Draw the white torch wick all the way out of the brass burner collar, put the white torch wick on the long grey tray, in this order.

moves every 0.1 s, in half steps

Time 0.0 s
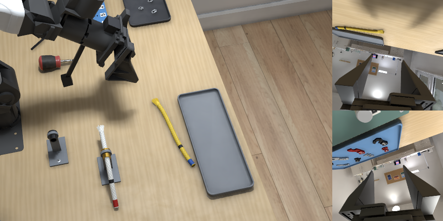C553 R517727307586544526477488597075 L482731452583556507491500600075

hold
L494498491504508501500
L485494476510522503500
L471490455519538505500
L459488439525550507500
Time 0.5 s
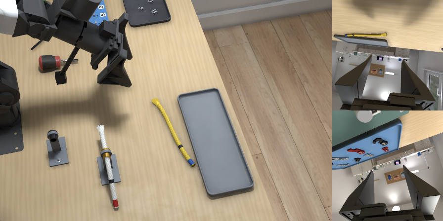C553 R517727307586544526477489597075 L479730447582557499507492599075

L452486428531558506500
L450486424531560506500
L448488420531562506500
L446492419531562506500
L450496424531562506500
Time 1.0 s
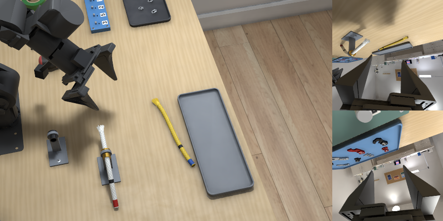C553 R517727307586544526477489597075 L467730428572565476552471580075

L458502430532560507500
L469508439532560507500
L477516447532560504500
L486518462528554503500
L495518476523542503500
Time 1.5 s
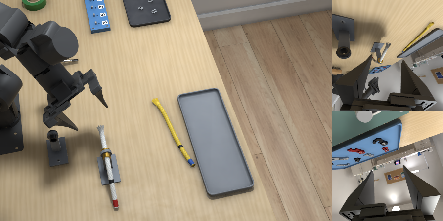C553 R517727307586544526477489597075 L461733416555575463582460541075

L500512487516526502500
L499506494508514503500
hold
hold
L502496497501502498485
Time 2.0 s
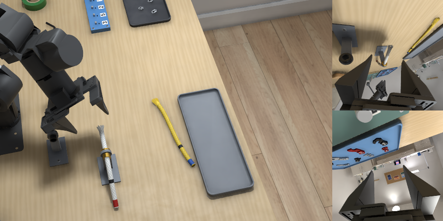C553 R517727307586544526477489597075 L461735415550578463586460532075

L508504493
L515516486500500500475
L522528481500500500500
L522540481502500501489
L516540485
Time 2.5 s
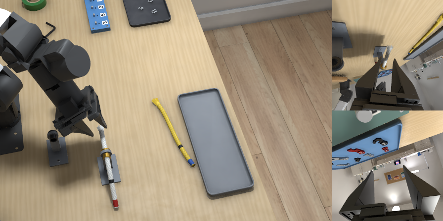C553 R517727307586544526477489597075 L465740412551578463586459531030

L511534488
L506522492
hold
L500508500
L499506502500498500470
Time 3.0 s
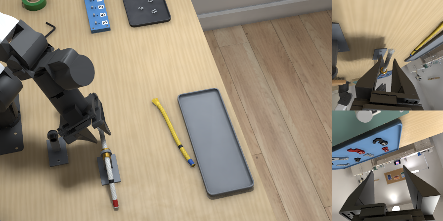C553 R517727307586544526477489597075 L466742410550578463586459531030

hold
L499506502
hold
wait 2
L495500519
L491496538
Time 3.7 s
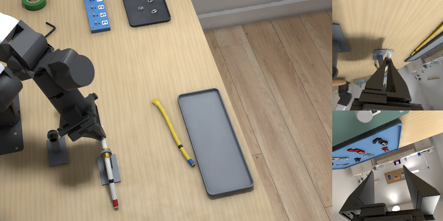C553 R517727307586544526477489597075 L466743411551578463586459531008

L484492558501500498500
L478490571504500498500
L475490576504498498500
L471490578504498498500
L472486579504500495500
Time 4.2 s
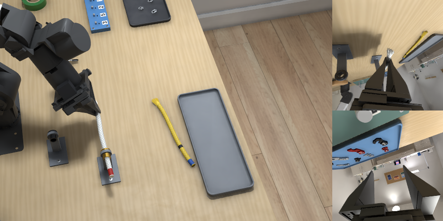C553 R517727307586544526477489597075 L462740427553577465584456532008

L477476580504500495500
L483456575503498492500
L488438569503498490500
L493420550504498488500
L495410526506500489500
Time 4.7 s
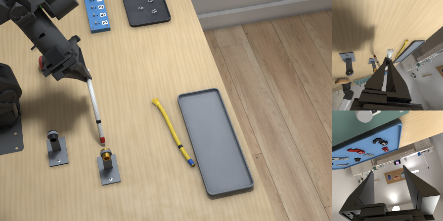C553 R517727307586544526477489597075 L458730444558576469581451531008

L500420510503500492500
L500438503502500494500
L501464498
hold
L501490498
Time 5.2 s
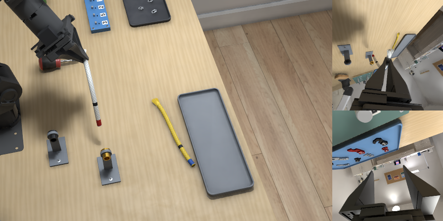C553 R517727307586544526477489597075 L457719445560575471580447530008

hold
hold
L520492493
L545492484
L575490474
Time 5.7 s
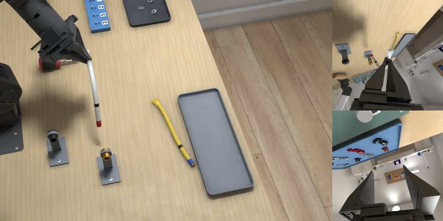C553 R517727307586544526477489597075 L459719445560575471580448530008

L598488464
L617488458501500496500
L625492454
L625492454
L623488453
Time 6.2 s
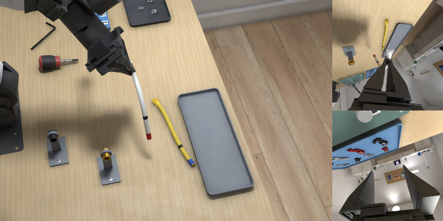C553 R517727307586544526477489597075 L485719435560574471580447530008

L623490453
L625494452
L624500449
L620508451
L605534461501502498500
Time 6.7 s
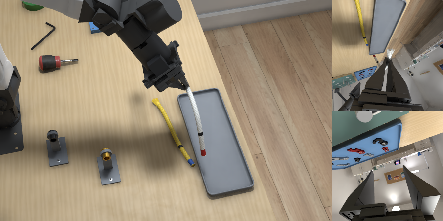C553 R517727307586544526477489597075 L513719425561574471579447530008

L579562475503502500500
L544582498504500501500
L520588520
L499588534504500501500
L491588546506500502500
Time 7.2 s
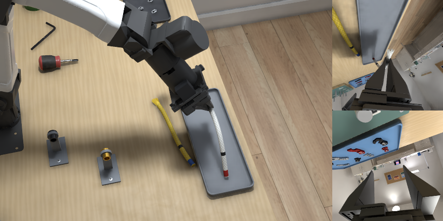C553 R517727307586544526477489597075 L523734425561574472579445528008

L490580543
L490572533503500502500
L494560521
L495548514
L497534508
